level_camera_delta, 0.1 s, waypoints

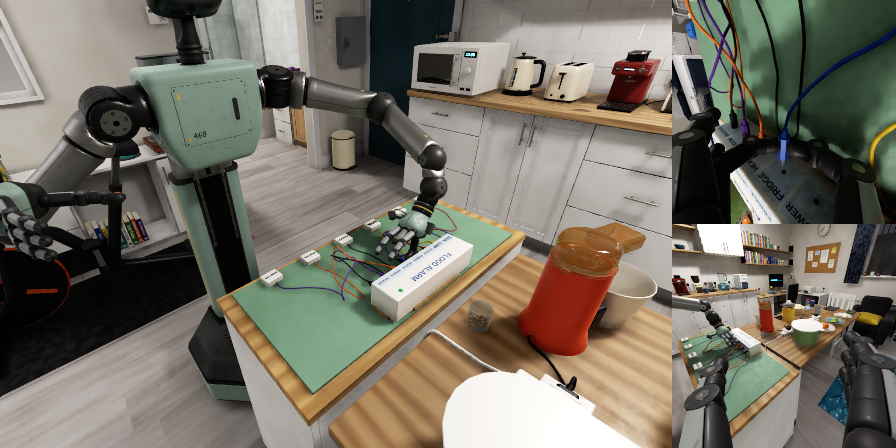R -406 243 440, 98 15 -10, -9 -8 -99, 126, tips 0 -75 145, 23 74 147, 0 74 147, -23 74 147. L 154 583 733, -47 72 -52, 58 69 44, 5, tips 0 12 128, 23 -78 145, 0 -11 130, -23 -78 145. Base. Camera 624, -2 53 85, 100 4 0

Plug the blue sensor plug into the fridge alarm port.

R500500500500500500500 L501502500501500499495t500481486i500500500m500529476r500500500 B500500500
